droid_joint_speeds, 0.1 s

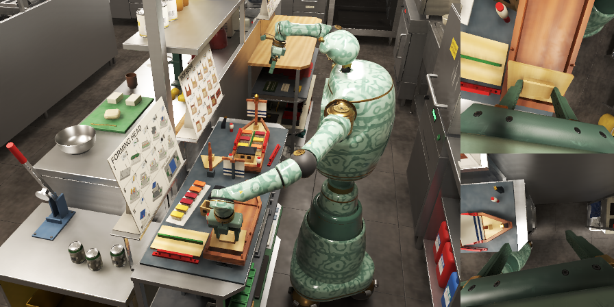R joints 147 77 -126 112 132 -104 55, 428 -400 1178, 25 4 -97, 18 -98 0, 110. L joints 95 76 -109 46 145 -100 -91, 382 664 989, 0 -22 -98, -100 -3 0, 57. Torso joints 381. Base. Camera 76 1694 2081, 22 -79 -57, -97 -26 -2

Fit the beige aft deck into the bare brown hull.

[0.00, 0.00, 0.00, 0.00, 0.00, 0.00, 0.00, 0.00, -0.05, -0.08, 0.00, -0.14, 0.05, -0.05, -0.07, 0.57, 0.000, 0.000, 0.000, 0.00]
